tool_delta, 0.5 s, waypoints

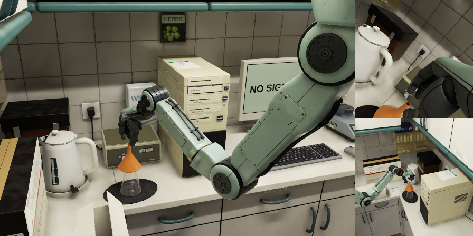R -168 524 1087, -12 98 15, -51 -19 84, 31, tips 19 31 149, 31 81 150, 8 81 150, -13 48 79. Camera 758, 1 38 93, 100 -1 0

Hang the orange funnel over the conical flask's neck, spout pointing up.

R501502443500500500518t500490500i500509500m500509500r500500500
